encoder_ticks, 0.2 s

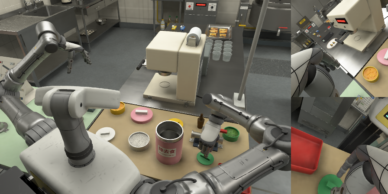R joints 82 49 -81 96 125 -96 -116, 549 -183 55, 0 0 -100, -100 5 0, 14, tips 15 29 134, 16 71 136, 7 47 80, -11 43 71. L joints 6 87 39 125 91 -98 34, 450 503 349, 0 0 -100, -100 0 0, 104, tips 9 10 133, 25 -112 135, 7 -113 135, -11 -113 131. Torso joints 683. Base. Camera -130 -356 854, 64 49 -59, 59 -81 -4
2986,2610,1121,3135,3474,954,728,14,15,29,134,16,71,136,7,47,80,-11,43,71,2112,3033,2495,3468,3085,929,2438,104,9,10,133,25,-112,135,7,-113,135,-11,-113,131,683,0,0,2048

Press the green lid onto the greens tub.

2985,2609,1121,3134,3472,955,727,13,15,29,134,16,72,136,7,47,80,-11,43,71,2112,3034,2495,3468,3085,930,2438,104,9,10,133,25,-112,135,7,-113,135,-11,-113,131,683,0,0,2048
